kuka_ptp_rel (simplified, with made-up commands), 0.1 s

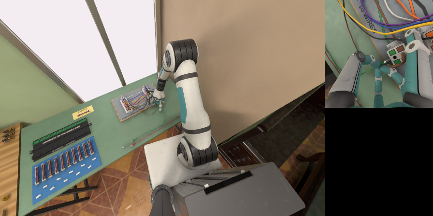R joints 2 46 102 22 48 52, 535 56 26, -22 28 -93, 28 -90 -34, 3, tips 0 -9 132, 92 -30 144, 6 9 133, -6 7 133, -89 -29 145. Torso joints 701. Base. Camera 8 167 832, 50 -16 -85, -29 -96 0

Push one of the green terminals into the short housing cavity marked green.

PTP_REL {A1 -0.23, A2 -0.25, A3 -0.04, A4 0.00, A5 0.22, A6 0.30}
GRIP(0.5)
